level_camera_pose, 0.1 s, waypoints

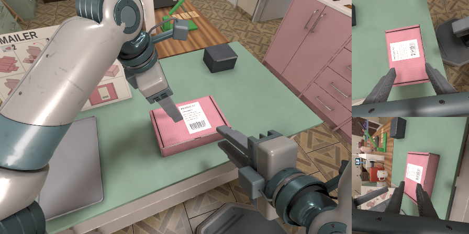R 113 352 190, -25 57 78, 18 82 -55, 30. L -8 356 291, 32 94 13, 30 3 -95, 76. Base. Camera 552, 0 82 58, 100 0 0
R528588297475557578518582445030 L498589323532594513530503405076 B500500500

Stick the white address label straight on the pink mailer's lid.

done
